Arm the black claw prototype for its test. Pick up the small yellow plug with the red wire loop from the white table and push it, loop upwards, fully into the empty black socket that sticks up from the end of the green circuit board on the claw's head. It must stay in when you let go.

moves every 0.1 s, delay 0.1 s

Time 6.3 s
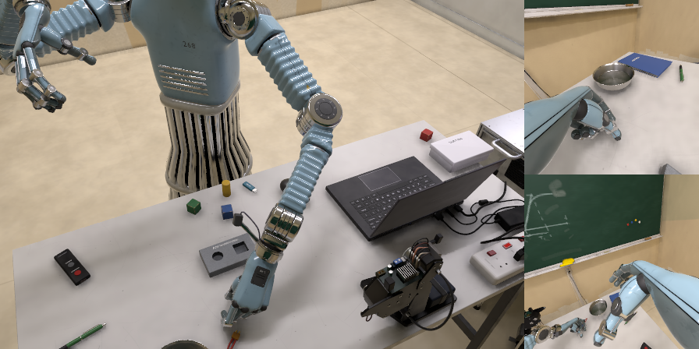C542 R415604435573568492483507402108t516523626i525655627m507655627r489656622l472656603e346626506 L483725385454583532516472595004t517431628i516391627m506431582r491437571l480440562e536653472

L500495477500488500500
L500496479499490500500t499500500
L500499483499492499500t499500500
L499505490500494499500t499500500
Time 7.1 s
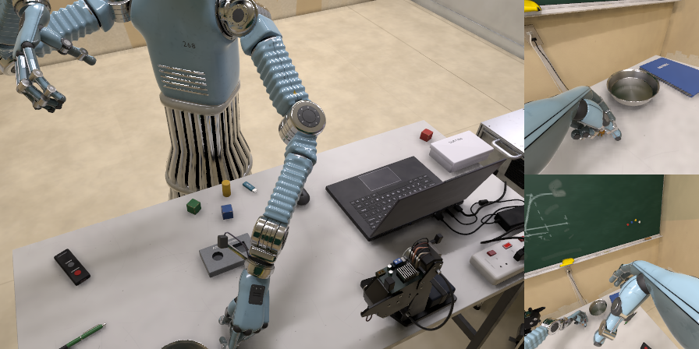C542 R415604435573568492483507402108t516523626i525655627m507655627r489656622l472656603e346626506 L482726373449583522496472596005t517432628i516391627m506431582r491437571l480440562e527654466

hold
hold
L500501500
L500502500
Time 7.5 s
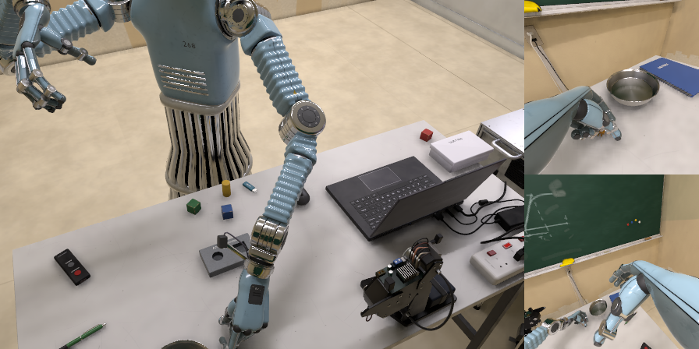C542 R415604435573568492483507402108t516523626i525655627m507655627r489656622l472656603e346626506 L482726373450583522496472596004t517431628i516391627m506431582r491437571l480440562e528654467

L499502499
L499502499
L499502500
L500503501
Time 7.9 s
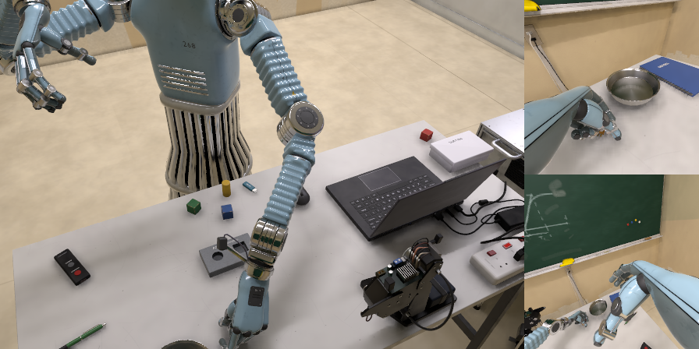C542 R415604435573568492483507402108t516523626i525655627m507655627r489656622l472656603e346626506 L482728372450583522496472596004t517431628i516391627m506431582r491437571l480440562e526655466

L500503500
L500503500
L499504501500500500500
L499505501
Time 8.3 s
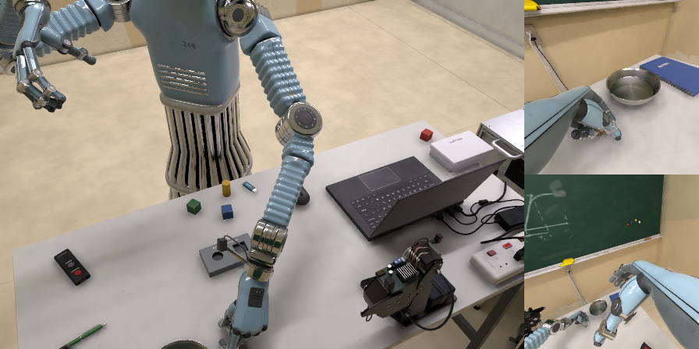C542 R415603435573568492483507402108t516523626i525655627m507655627r489656622l472656603e346626506 L482728372449583522496473596003t517431628i517392627m506431582r491437571l480440562e526655466

L500500500i499499501
L500499501
hold
Li499499501
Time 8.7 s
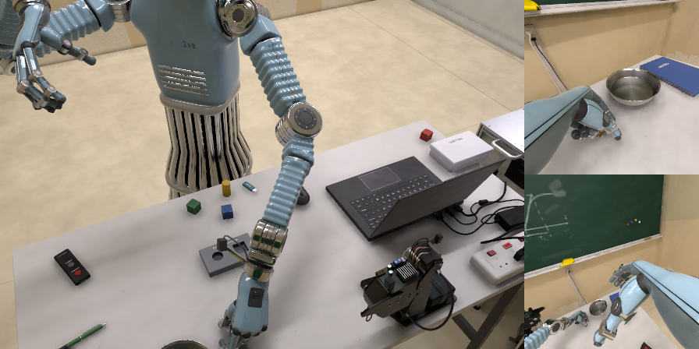C542 R415604435573568492483507402108t516523626i525655627m507655627r489656622l472656603e346626506 L482728372449583522496473596003t517431628i516391627m506431582r491437571l480440562e526655466

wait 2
L503501501
L505500500
L508500496
L511500493
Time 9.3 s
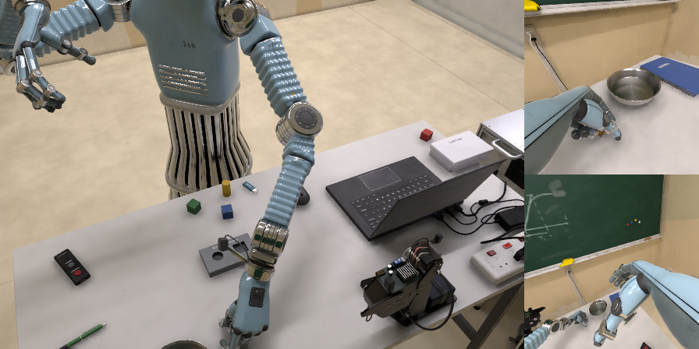C542 R414603435573568492483507402108t516523626i525655627m507655627r489656622l472656603e346626507 L483728372449583522496473596004t517431628i516391628m506431582r491437571l480440562e525655466

L513501493
L513501495
L513501498i500499500
L514501500
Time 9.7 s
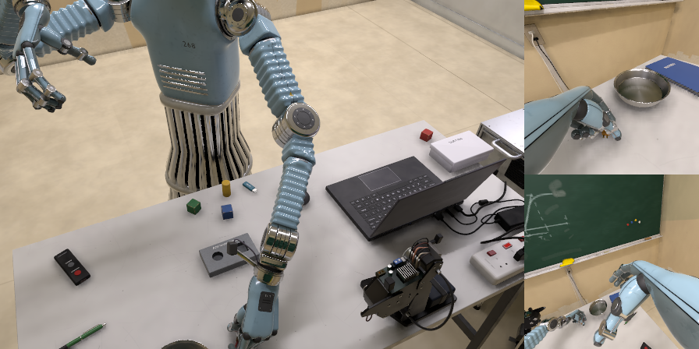C542 R415603435573568492483507402108t516523626i525655627m507655627r489656622l472656603e346626506 L488728369449583522497473596004t517431628i516391628m506431582r491437571l480440562e524655465

L515500503
L514500505
L513500507
L511500509i500501500m501501500
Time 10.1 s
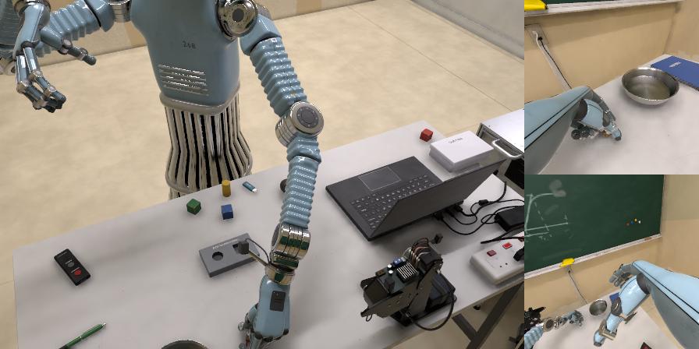C542 R415603435573568492483507402108t516523626i525655627m507655627r489656622l472656603e346626506 L494728370449583522496473596004t517431628i516390628m506431582r491437571l480440562e527654466

L508500511
L507499512
L504494508m500500499
L503487503
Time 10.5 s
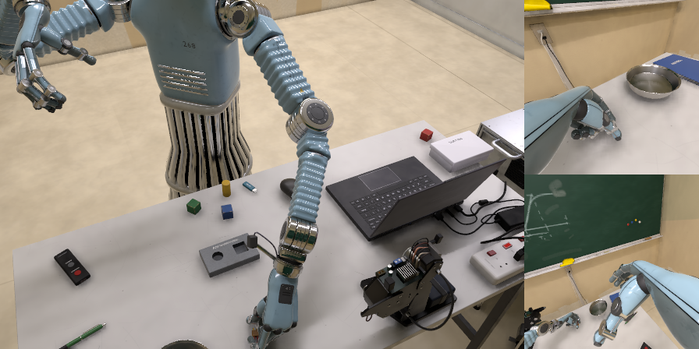C542 R415604435573568492483507402108t516523626i525655627m507655627r489656622l472656603e346626506 L498728374449584522496473596004t518431628i516391627m507431582r491437571l480440562e533655470

L508483502t499500500
L516483504
L518487504
L515491503
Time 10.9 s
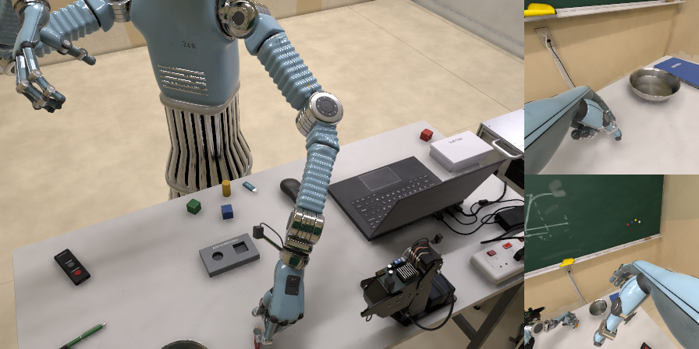C542 R414604435573568492483507402108t516523626i525655627m507655627r489656622l472656603e346626507 L502722376450584522496473596004t518431628i516391627m507431582r491437571l480440562e539651473

L508495502
hold
hold
L500500500
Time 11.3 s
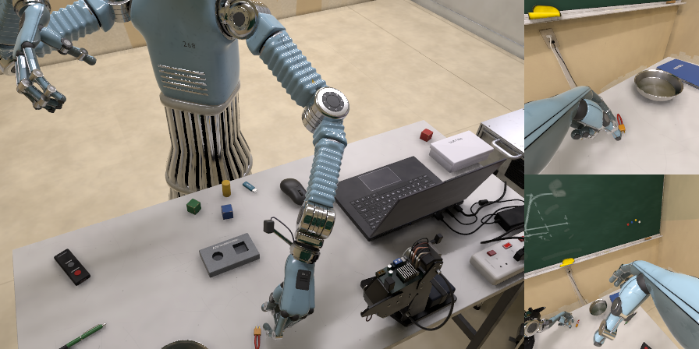C542 R415604435573568492483507402108t516523626i525655627m507655627r489656622l472656603e346626506 L507719377449583522496472596004t518431628i516391627m507431582r491437571l480440562e542650474

L499500500t500506499i500494500
L494502499497500499500t499512500i500489500
L488505499494499498500i500490500
L484507499493499498500
L483507499492499497500
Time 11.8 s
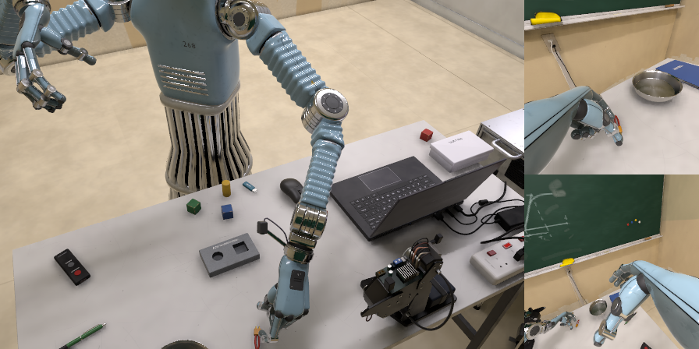C542 R415603435573568492483507402108t516523626i525655627m507655627r489656622l472656603e346626506 L502721376451586516495479598020t517442628i516380628m507431582r491437571l480440562e541652475

L484507499492499497500e497506502
L486508499494499498500t499500500
L491508499496499499500
L497510501
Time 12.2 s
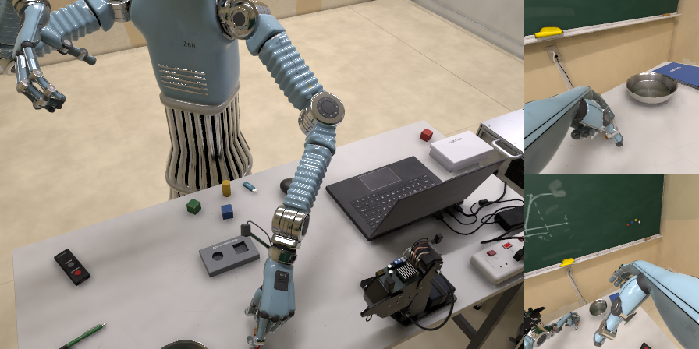C542 R415603435573568492483507402108t516523626i525655627m507655627r489656622l472656603e346626507 L497724375454588507493488599020t517442628i516380628m507431582r491437571l480440562e540654475

L500509500
L500507500
L501504499
L505502498
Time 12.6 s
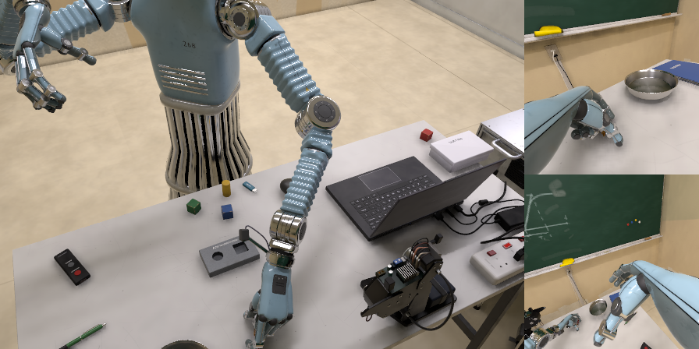C542 R415604435573568492483507402108t516523626i525655627m507655627r489656622l472656603e346626507 L497728374454589506493489599020t517442628i516380627m507431582r491437571l480440562e538656475

L508501497
L511501497
L512501498
L512501499i499499500
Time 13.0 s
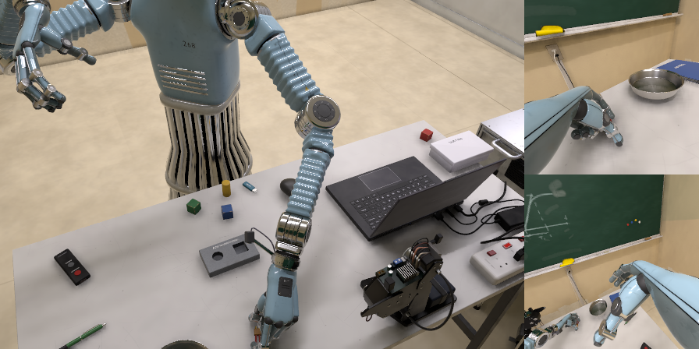C542 R415603435573568492483507402108t516523626i525655627m507655627r489656622l472656603e346626507 L500728373454588506493489599020t517442628i517380627m507431582r491437571l480440562e538655475

L512501501
L513501503i499498500
L512501505
L511501507
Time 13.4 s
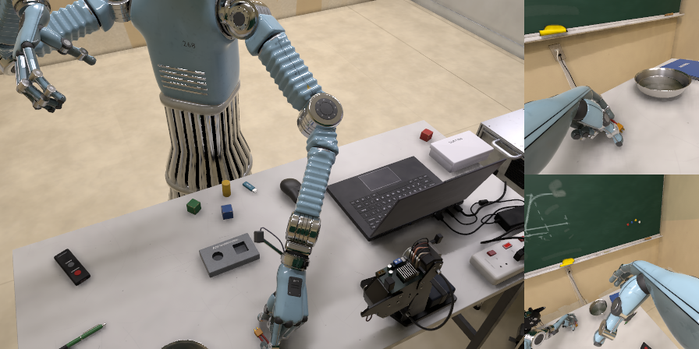C542 R415604435573568492483507402108t516523626i525655627m507655627r489656622l472656603e346626507 L505728374454589506493490599020t517442628i516379627m507431582r491437571l480440562e539654475

L509501509
L508501510
L507501511
L505500511i500501501
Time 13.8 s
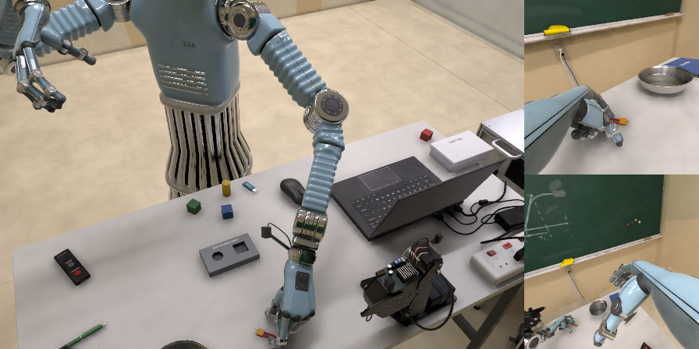C542 R415603435573568492483507402108t516523626i525655627m507655627r489656622l472656603e346626507 L509728377454589506493490599021t517442628i516378627m507431582r491437571l480440562e543654478

L503495507
L502489502e508490500
L506485499504500501500i500501500
L511485497507500503500
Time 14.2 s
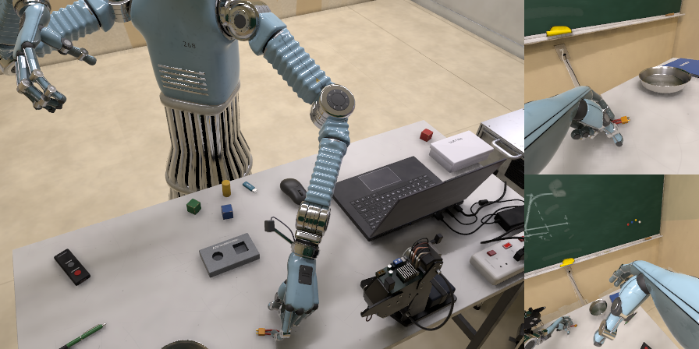C542 R415604435573568492483507402108t516523626i525655627m507655627r489656622l472656603e346626506 L511725379454589507493489599020t517442628i516379628m507431582r491437571l480440562e547651480

L514488497508500503500
L514491497509500503500
L512493497508499503500
L508495498505500502500
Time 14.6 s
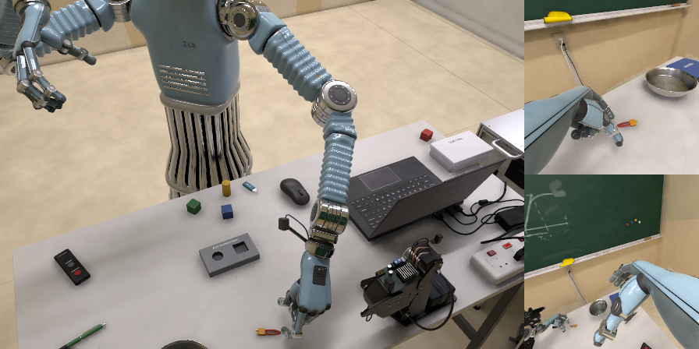C542 R415603435573568492483507402108t516523626i525655627m507655627r489656622l472656603e346626506 L517720378450585518493476597020t517442628i516380628m507431582r491437571l480440562e547647477

L505497499502500501500
hold
hold
hold
L492502500500502500500t499489499i500511500
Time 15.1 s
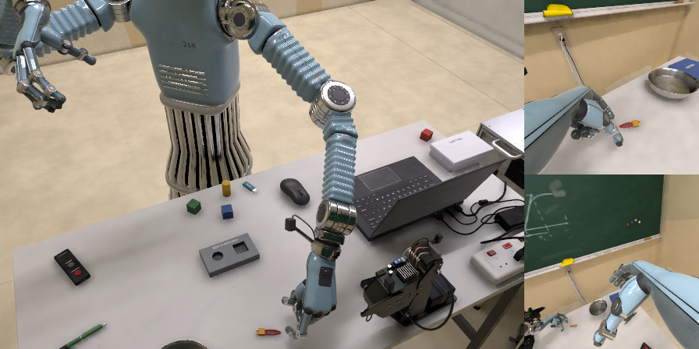C542 R415604435573568492483507402108t516523626i525655627m507655627r489656622l472656603e346626507 L519719378448583520493472596020t517442628i516380628m507431582r491437571l480440562e546647476

L485505499500504500500t499499500i500502500
L482506498500505500500t499499499i501502499m501501496r500500497l500500497
L481505497500505500500t499495499i500505499m500501500r499500500l500500501
L482505498500504500500t499497499i500505500
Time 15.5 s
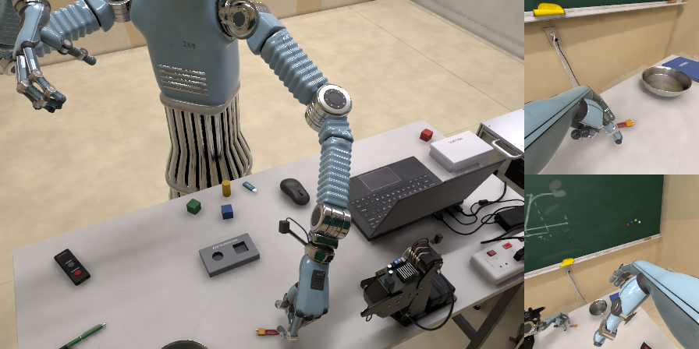C542 R415604435573568492483507402108t516523626i525655627m507655627r489656622l472656603e346626506 L512721377449583523499472596015t517439627i516384627m507431581r491437570l479439561e541649473

L484506499500504500500t499495499i500505500l501500502
L487505498500503500500t499496500
L490505499500502500500t499498500i500503500m501500499r500500499l501500499
L495506500t499497500i500501500m501500500r500499500l501500500
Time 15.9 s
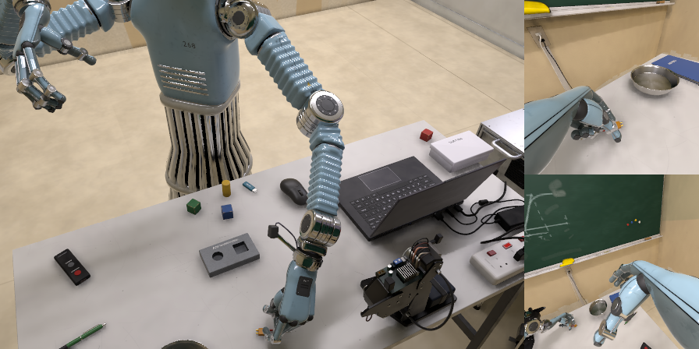C542 R415604435573568492483507402108t516523626i525655627m507655627r489656622l472656603e346626506 L506724377450583526504472596007t517434627i516390627m506431581r490437572l479440563e538651471

L498506500t499498501
L500505500
L500503500
L500503499t499501500m499499500
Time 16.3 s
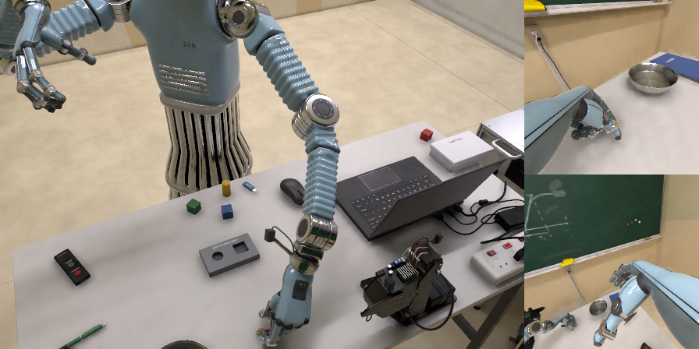C542 R415603435573568492483507402108t516523626i525655627m507655627r489656622l472656603e346626506 L505726377451583526505472596002t518430628i516392627m507432582r490437572l479439563e536652471

L500502498
L500502497
L500502496i499497501
L500502496
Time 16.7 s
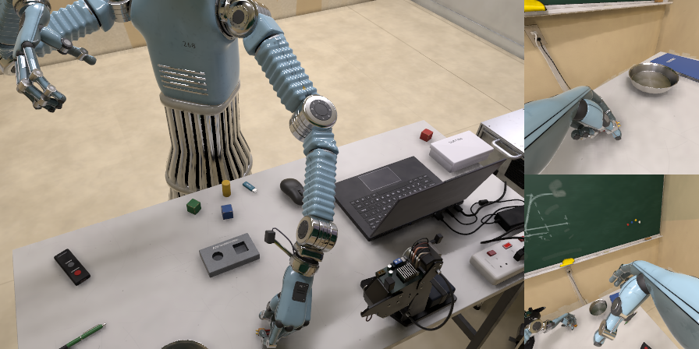C542 R415603435573568492483507402108t516523626i525655627m507655627r489656622l472656603e346626506 L505726376451583526505472596002t518431628i517393626m506431582r490437572l479439563e534653470

L499502496i499496502
L499503496
L499503496t498500500m501500500
L500500495i500501499
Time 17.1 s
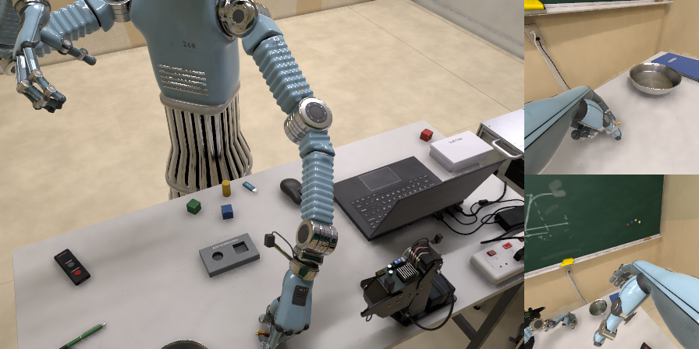C542 R415604434573568492483507402108t516523626i525655627m507655627r489656622l472656603e346626506 L505727374451583527505472596004t518431628i516390628m506431582r490437572l479439563e531653467

L501500497499501500500t499500500i500502499
L502500498495502500500
L505501499490502500500
L507502500488503501500
